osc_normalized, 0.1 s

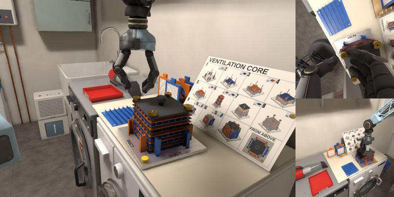R 549 -84 213, 0 0 -100, 68 -74 0, 35, tips 0 -32 175, 30 27 178, 0 26 178, -30 27 178. Base. Camera 92 -519 402, 71 60 -36, 65 -76 3

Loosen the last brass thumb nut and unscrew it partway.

[0.000, 0.000, 0.000, -0.006, 0.003, -0.250, 0.56, 0.000, -0.034, 0.015, 0.000, 0.023, 0.008, 0.000, 0.025, 0.006, 0.000, 0.032, 0.009, 0.000, 0.000, 0.000]
